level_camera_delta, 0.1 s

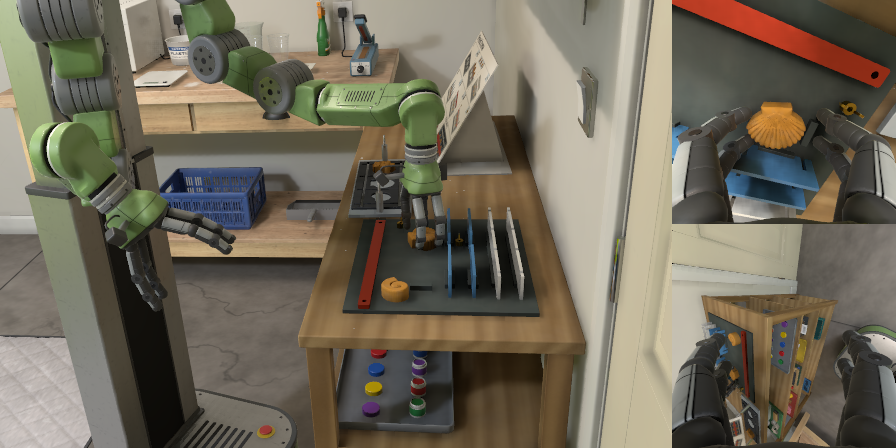R -255 511 964, 60 80 -2, -80 60 -1, 126, tips 18 -74 147, 18 74 147, -18 74 147, -18 -74 147. L 130 609 1257, 0 100 0, -17 0 98, 72, tips 19 44 146, 18 -44 146, -18 -44 147, -18 44 147. Base. Camera 640, -3 42 91, 100 6 0

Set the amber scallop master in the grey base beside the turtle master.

R500500500500500500500i500500500 L500502501500500500501t500500500i500500500m500500500r500500500 B500500500
